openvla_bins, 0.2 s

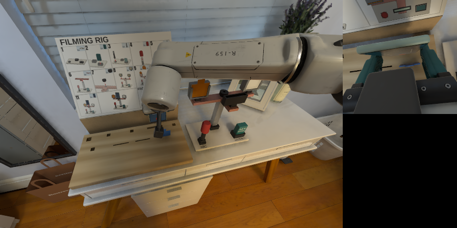R -53 -17 496, -14 15 98, 97 -16 17, 70. Base. Head 4 44. Camera 1255, 0 -72 -70

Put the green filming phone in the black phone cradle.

143 117 95 128 128 128 157 128 128 128 128 128
